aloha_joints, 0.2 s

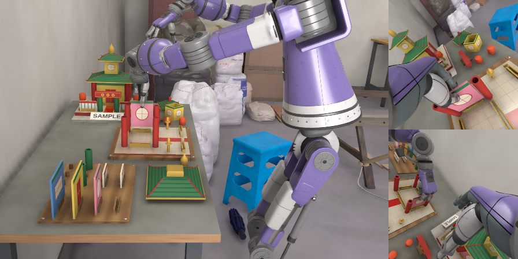R joints 69 67 -43 95 90 -71 -19, 495 -319 1108, 0 0 -100, 77 64 1, 96, tips 15 -12 123, 21 106 124, 4 106 125, -13 107 122. L joints 79 -2 -79 44 91 -50 -47, 538 -133 913, 3 0 -100, -17 98 -1, 0, tips 14 -38 124, 23 -53 126, 5 -53 125, -10 -43 56. Torso joints 516. Base. Camera 224 1347 1346, 7 -94 -33, -99 -9 5
[1.381, -0.028, -1.385, 0.763, 1.586, -0.878, -0.812, 0.00, 0.014, -0.038, 0.124, 0.023, -0.053, 0.126, 0.005, -0.053, 0.125, -0.010, -0.043, 0.056, 1.209, 1.169, -0.753, 1.657, 1.576, -1.231, -0.334, 1.00, 0.015, -0.012, 0.123, 0.021, 0.106, 0.124, 0.004, 0.106, 0.125, -0.013, 0.107, 0.122, 0.516, 0.000, 0.000, 0.000]

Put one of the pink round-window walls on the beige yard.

[1.399, -0.041, -1.450, 0.745, 1.638, -0.837, -0.819, 0.00, 0.015, -0.051, 0.119, 0.022, -0.045, 0.123, 0.005, -0.047, 0.122, -0.010, -0.043, 0.056, 1.210, 1.170, -0.752, 1.658, 1.577, -1.232, -0.333, 1.00, 0.015, -0.012, 0.123, 0.021, 0.106, 0.124, 0.004, 0.106, 0.125, -0.013, 0.107, 0.122, 0.515, 0.000, 0.000, 0.000]
